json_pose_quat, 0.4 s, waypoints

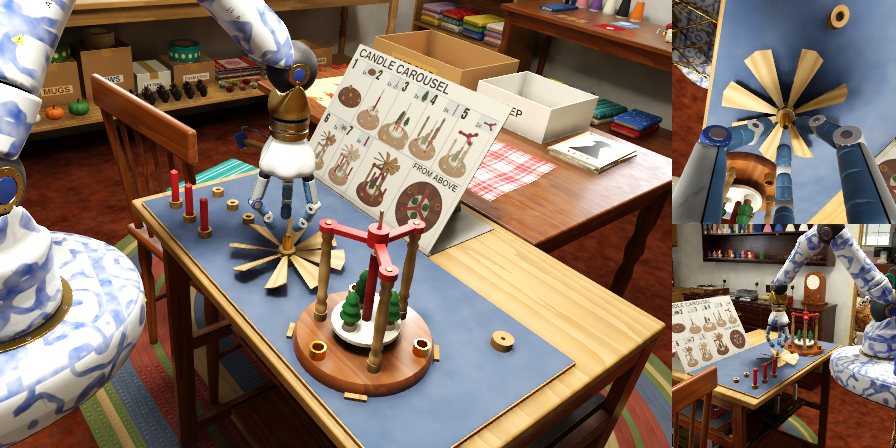R 483 92 97, 0 -1 -100, 100 -2 0, 30, tips 0 -23 146, 20 11 147, -20 11 146. Base. Camera 82 -640 606, 48 70 -52, 85 -52 9
{"arm": {"position": [0.483, 0.092, 0.097], "rotation": [0.002, 0.714, 0.700, -0.003], "gripper": 0.030, "thumb": [0.000, -0.023, 0.146], "index": [0.020, 0.011, 0.147], "middle": [-0.020, 0.011, 0.146]}, "base": [0.000, 0.000, 0.000]}

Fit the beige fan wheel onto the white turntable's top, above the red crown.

{"arm": {"position": [0.484, 0.091, 0.091], "rotation": [0.001, 0.715, 0.700, 0.001], "gripper": 0.031, "middle": [-0.020, 0.011, 0.147]}}
